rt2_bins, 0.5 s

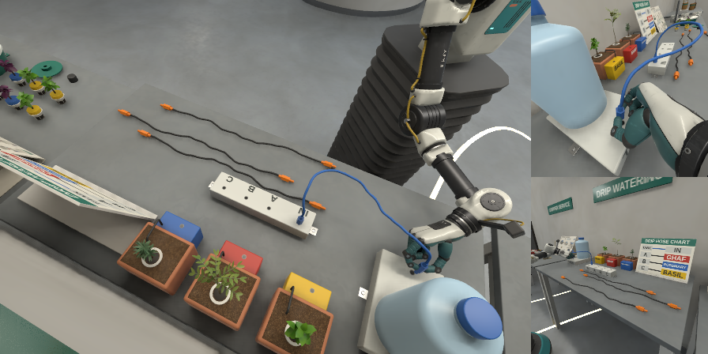R 565 -391 68, 62 -38 -68, -47 -88 6, 4, tips 18 33 106, 18 59 108, 7 45 62, -10 43 56, -22 42 51. Base. Camera 597 -841 681, -51 22 -83, 27 96 9

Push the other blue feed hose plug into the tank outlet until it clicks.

0 128 127 125 141 149 129 255 128 128 128 128 128 128 128 128 129 128 128 128 128 128 128 128 128 128
